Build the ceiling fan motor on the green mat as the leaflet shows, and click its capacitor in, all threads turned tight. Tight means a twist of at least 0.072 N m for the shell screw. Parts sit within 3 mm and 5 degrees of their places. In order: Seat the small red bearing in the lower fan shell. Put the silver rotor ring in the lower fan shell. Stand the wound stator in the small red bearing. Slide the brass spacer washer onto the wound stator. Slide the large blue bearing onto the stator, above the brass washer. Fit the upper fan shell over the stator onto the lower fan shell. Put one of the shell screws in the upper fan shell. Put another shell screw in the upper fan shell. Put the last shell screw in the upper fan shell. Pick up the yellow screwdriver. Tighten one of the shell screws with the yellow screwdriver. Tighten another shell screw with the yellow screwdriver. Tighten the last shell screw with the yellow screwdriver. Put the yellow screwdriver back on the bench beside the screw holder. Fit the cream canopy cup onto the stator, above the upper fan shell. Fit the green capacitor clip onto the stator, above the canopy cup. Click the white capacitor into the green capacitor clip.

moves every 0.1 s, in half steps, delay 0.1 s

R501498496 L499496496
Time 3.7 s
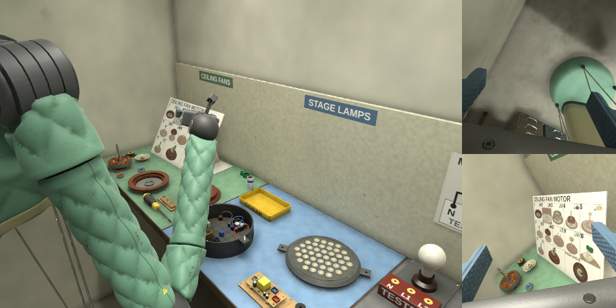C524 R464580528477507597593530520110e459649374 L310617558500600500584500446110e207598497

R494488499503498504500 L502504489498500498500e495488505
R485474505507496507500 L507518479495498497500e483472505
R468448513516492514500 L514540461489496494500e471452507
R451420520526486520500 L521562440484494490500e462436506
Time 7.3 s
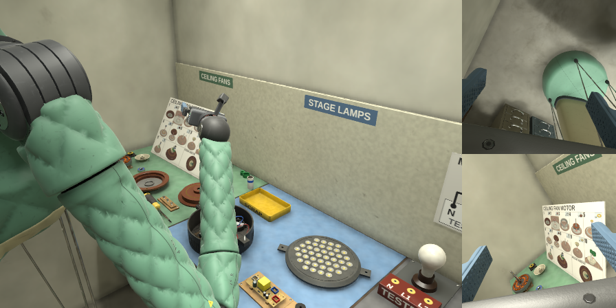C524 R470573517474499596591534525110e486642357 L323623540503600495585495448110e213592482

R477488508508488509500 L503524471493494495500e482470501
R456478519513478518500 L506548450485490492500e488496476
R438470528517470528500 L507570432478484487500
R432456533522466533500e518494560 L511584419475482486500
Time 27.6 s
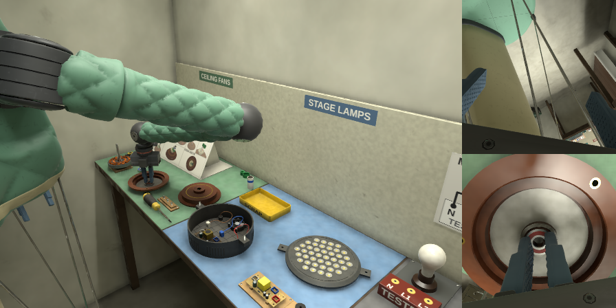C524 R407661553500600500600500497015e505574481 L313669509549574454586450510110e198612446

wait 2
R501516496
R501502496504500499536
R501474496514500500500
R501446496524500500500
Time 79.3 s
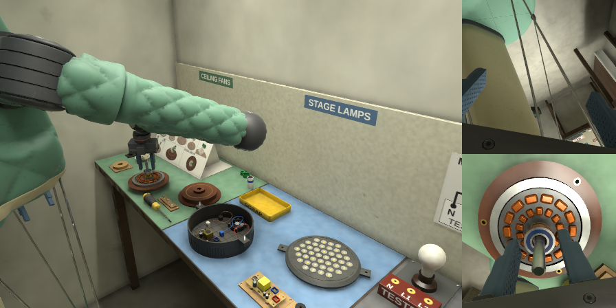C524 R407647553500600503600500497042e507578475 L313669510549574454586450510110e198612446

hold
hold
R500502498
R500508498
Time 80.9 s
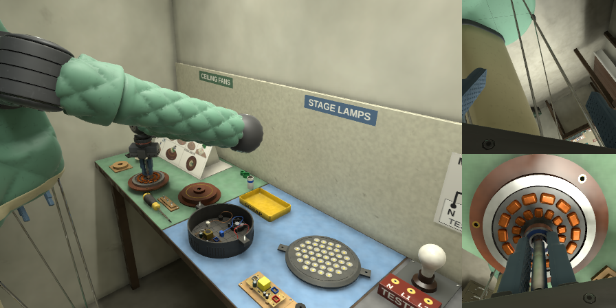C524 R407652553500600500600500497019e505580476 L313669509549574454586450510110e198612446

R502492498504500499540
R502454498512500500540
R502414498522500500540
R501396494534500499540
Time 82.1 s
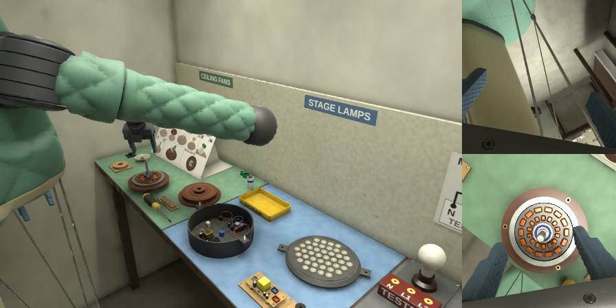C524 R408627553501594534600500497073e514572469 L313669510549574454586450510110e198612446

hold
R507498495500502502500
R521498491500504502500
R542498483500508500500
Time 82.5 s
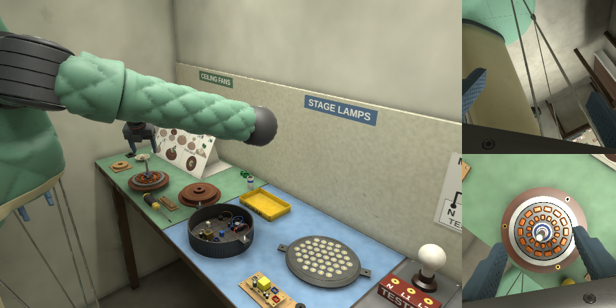C524 R408627552501594534600500496073e514572468 L313669509549574454586450510110e198612446

R567496473500514500500
R586496466500520500500
R597496462500522500500
R599496462500522500500
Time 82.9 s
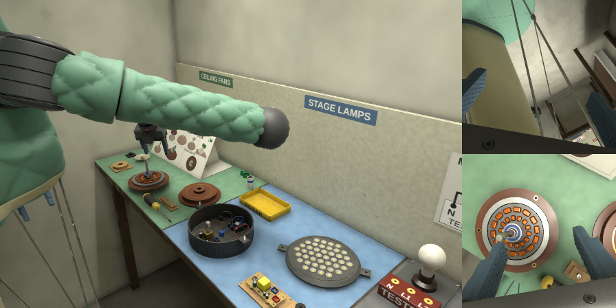C524 R423626547505594534599500485073e521570457 L313669509549574454586450510110e198612446

R601496461498522500500
R599498462498520500500
R601498461500522500500
R596498464500522500500
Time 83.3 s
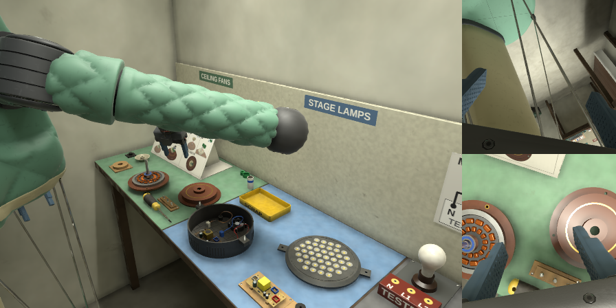C524 R445626540509594532595501470073e529565438 L313669509549574454586450510110e198612446

R592498465500520500500
R574498470500516498500
R551498478500512498500
R527498490
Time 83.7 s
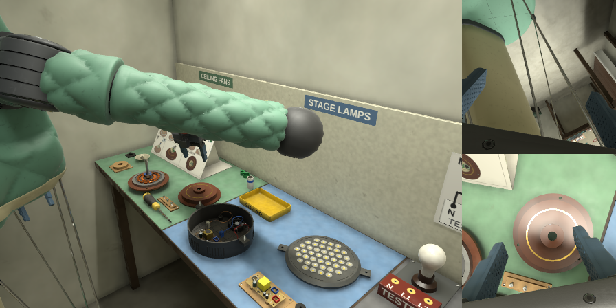C524 R462626533514594530590500457073e533560421 L313669509549574454586450510110e198612446

R510498496498502500500
hold
hold
hold
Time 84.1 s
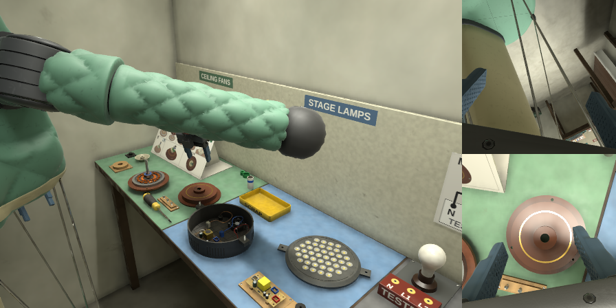C524 R465626533514595529590500456073e533559418 L313669509549574454586450510110e198612446

hold
hold
hold
R498496498
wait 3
R498506498502498500500
R497516496502496500500
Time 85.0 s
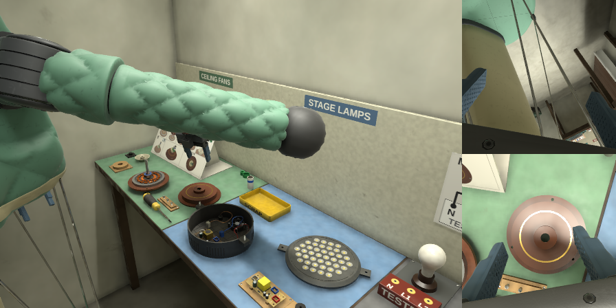C524 R464626533514595529590500456073e533559418 L313669509549574454586450510110e198612446

R497532496500492500500
R497544494500488500500
R495556495500484500500
R495558495500484500500
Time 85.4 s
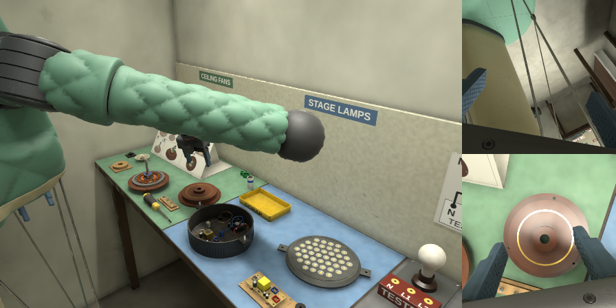C524 R464633532513594530592500461073e533561417 L313669509549574454586450510110e198612446

R495558495500484500500
R497560494500482500500
R497560494500484500500
R497556494502486500500
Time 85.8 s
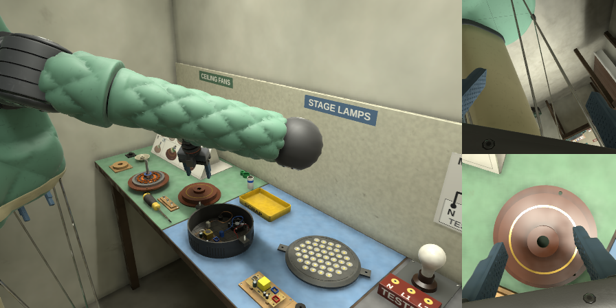C524 R463646531509595531596500472073e532565416 L313669509549574454586450510110e198612446

R495546495502490500500
R497538494500492500500
R497524496
R498514498
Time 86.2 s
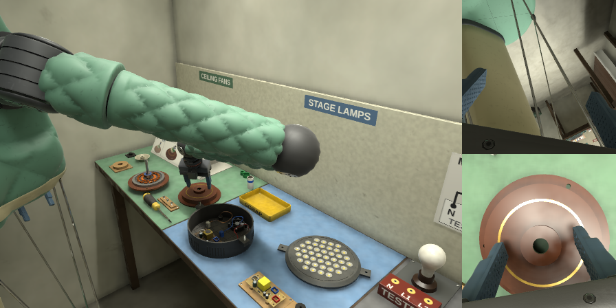C524 R463656531506594532598500480073e530569415 L313669509549574454586450510110e198612446

R498506498
hold
hold
R498496498500500500460
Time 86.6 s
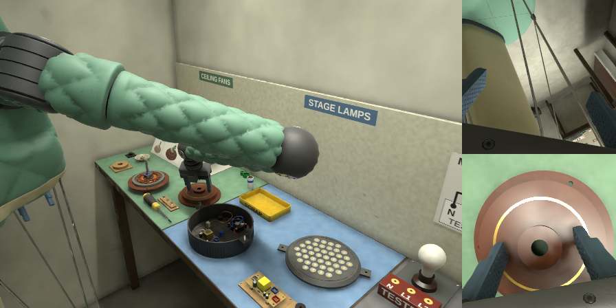C524 R463659530506595532598500481073e530569415 L313669509549574454586450510110e198612446

R500496498500500500460
R500496498500500500460
R500498498500500500460
R498498498500500500490
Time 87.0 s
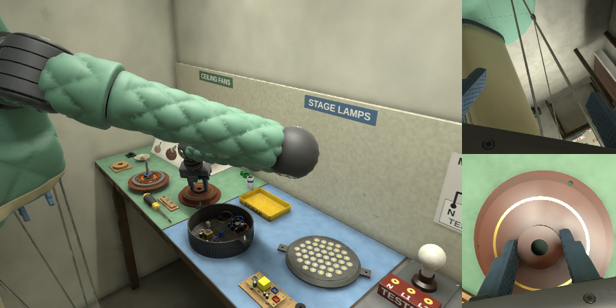C524 R463659530506595532598500481046e530569415 L313669509549574454586450510110e198612446

R498498498500500500490
R498498498500500500490
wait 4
R498488500
R498476500
R498454500
R496434501
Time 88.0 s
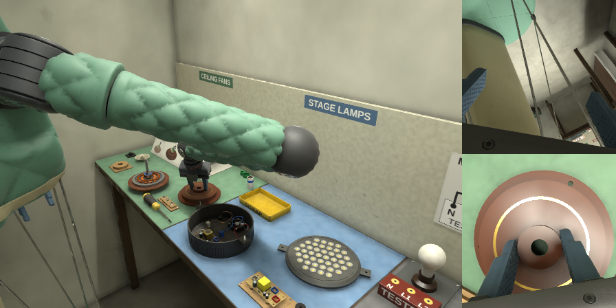C524 R463657530506595532598501481046e530569415 L313669509549574454586450510110e198612446

R490410502
R484398503
R479394507e509462521
R473400510502502500500e507464529
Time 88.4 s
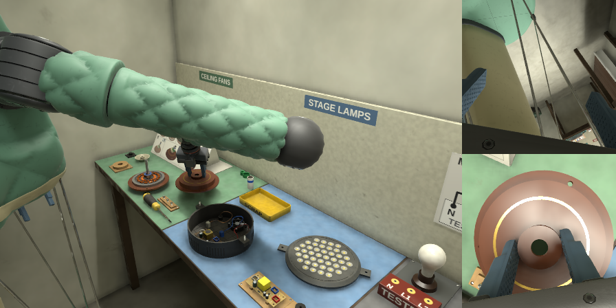C524 R461641531506595532598500481046e532563415 L313669509549574454586450510110e198612446

R462414516e502478540
R449430520500502500500
R435452527
R422468533500502500500
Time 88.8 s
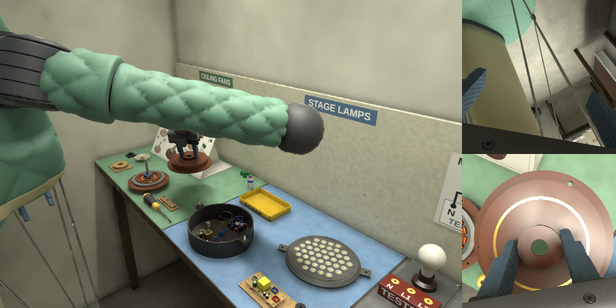C524 R454623534506594532598500480046e533558423 L313669509549574454586450510110e198612446

R411482537500504500500
R403492540
R401496540502504500500
R401496538
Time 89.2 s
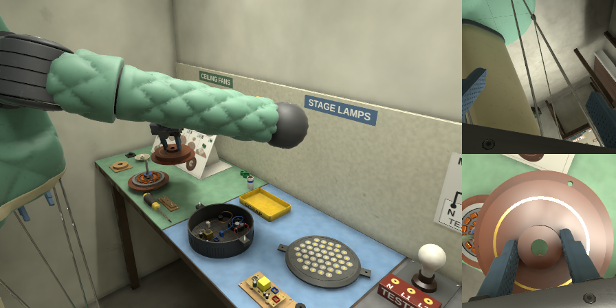C524 R436619542507595532597500477046e528563443 L313669509549574454586450510110e198612446

R403500538500504500500
R407506537
R420516531
R443526521502502502500
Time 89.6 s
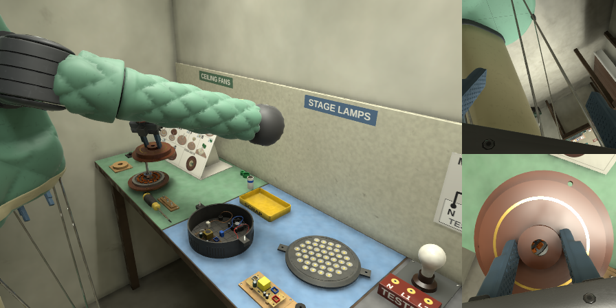C524 R415620551508595531597500475046e517570465 L313669509549574454586450510110e198612446

R469524509
R490516500
R501504496500500500500
hold
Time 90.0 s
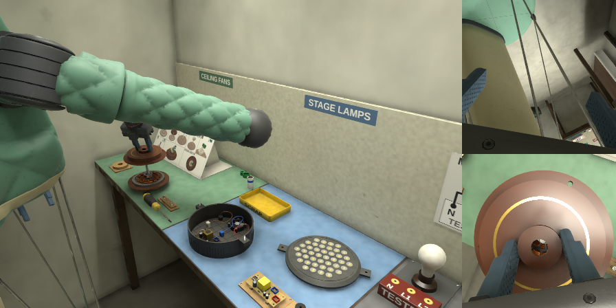C524 R407626554508594532596501474046e511575471 L313669510549574454586450510110e198612446

hold
hold
hold
R502496498
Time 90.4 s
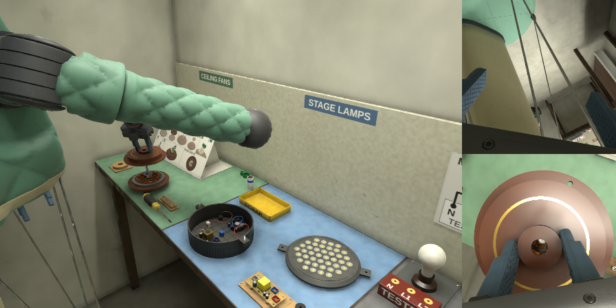C524 R407626554508594532596501474046e511575472 L313669509549574454586450510110e198612446

R504496497
hold
hold
hold
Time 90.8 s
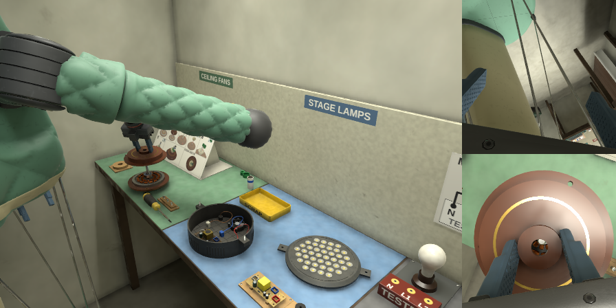C524 R408626554508594532596501474046e511575471 L313669510549574454586450510110e198612446

hold
R501498496
R501502496
R501506496
R500512498
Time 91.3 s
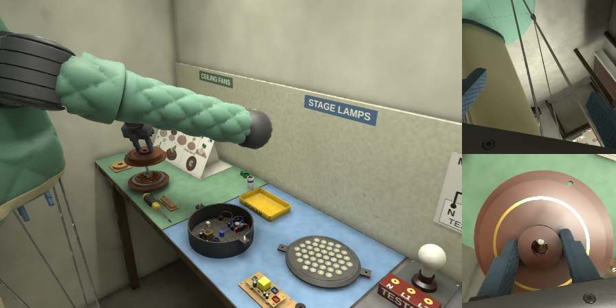C524 R408627554508594532596501474046e511575471 L313669510549574454586450510110e198612446

R500520498
R499530496
R501536496
R501542496
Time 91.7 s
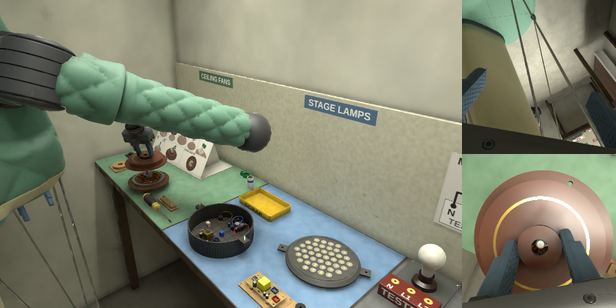C524 R408633554508594532596501474046e510578470 L313669510549574454586450510110e198612446

R502546498
R500548498
R499544496
R501532496
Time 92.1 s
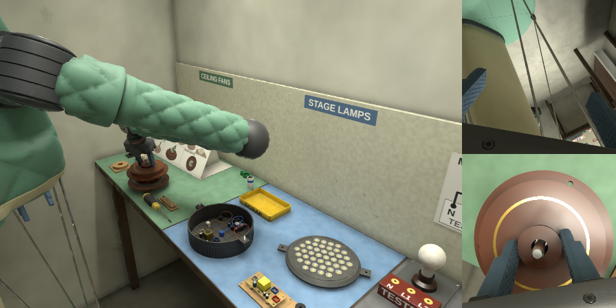C524 R408644554508595532596501474046e509582469 L313669509549574454586450510110e198612446

R501518496
R499506496
hold
R500496498
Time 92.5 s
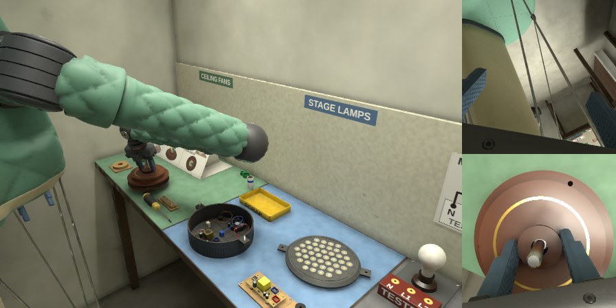C524 R408648554508594532596501474046e508585468 L313669509549574454586450510110e198612446

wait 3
R502496498
R502498498
R502500498
R499502496
R500506498
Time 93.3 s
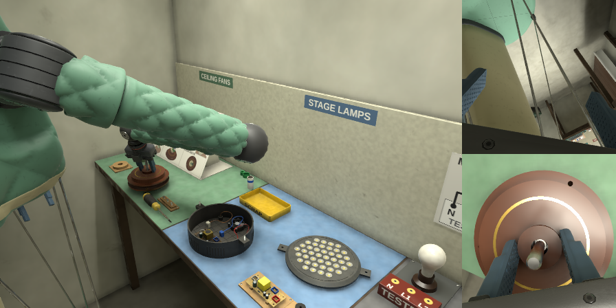C524 R408649554508594532596501474046e508585468 L313669509549574454586450510110e198612446

R500510498
R502512498
R501508496
R501504496
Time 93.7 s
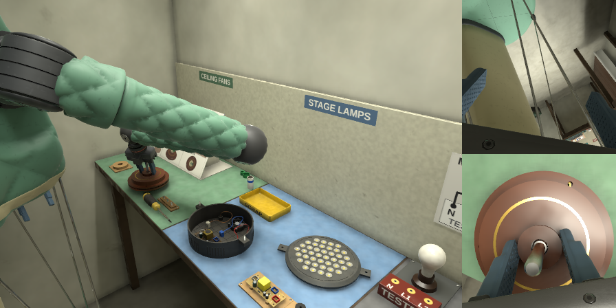C524 R408652554508594532596501474046e507586467 L313669510549574454586450510110e198612446

hold
R500498498
hold
hold
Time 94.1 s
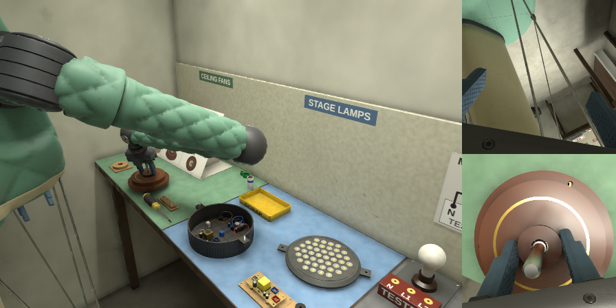C524 R408652554508594532596500474046e507586467 L313669509549574454586450510110e198612446

R502498498500500500514
hold
hold
R499498496
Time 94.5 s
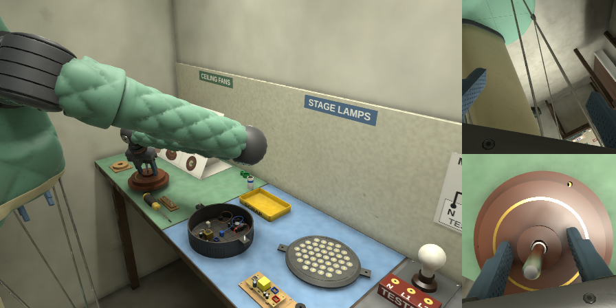C524 R408652554508594532596500474060e507586467 L313669509549574454586450510110e198612446

R499496496
R499484496
R502466498
R502438498
R502412498
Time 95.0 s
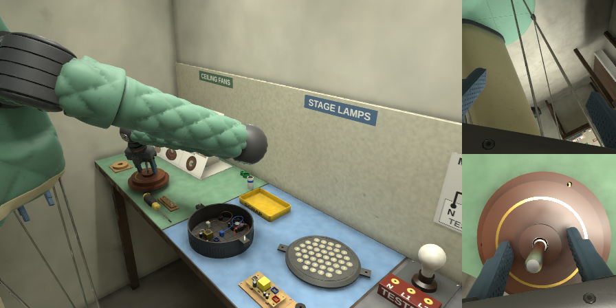C524 R408649554508594532596501474060e508585468 L313669510549574454586450510110e198612446

R500400498
R500406498
R500424498
R502450498
